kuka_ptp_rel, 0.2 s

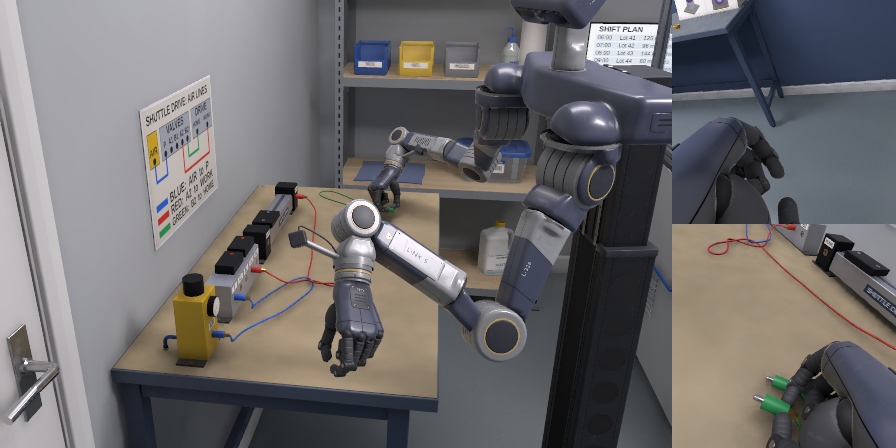R joints 93 56 -55 45 84 -104 -79, 285 -555 21, -15 33 -93, 84 54 5, 0, tips 19 37 106, 18 59 108, 6 44 65, -10 41 57, -21 40 52. L joints 28 37 -29 93 -27 -115 98, 508 388 135, 34 11 -93, 30 -95 0, 10, tips 17 -30 106, 18 -65 108, 7 -44 74, -10 -40 66, -21 -39 59. Torso joints 627. Base. Camera 547 1231 725, -5 -92 -38, -100 6 0

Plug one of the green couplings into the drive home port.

R: PTP_REL {A1 3.15, A2 -3.41, A3 1.24, A4 10.33, A5 -0.75, A6 2.49, A7 11.85}
R: SET_middle({middle_x 0.0, middle_y 1.0, middle_z -1.0})
R: SET_little({little_x -0.4, little_y 1.0, little_z -1.3})
L: PTP_REL {A1 -0.02, A2 0.02, A3 0.00, A4 -0.06, A5 0.01, A6 0.02, A7 0.02}
L: GRIP(9.2)
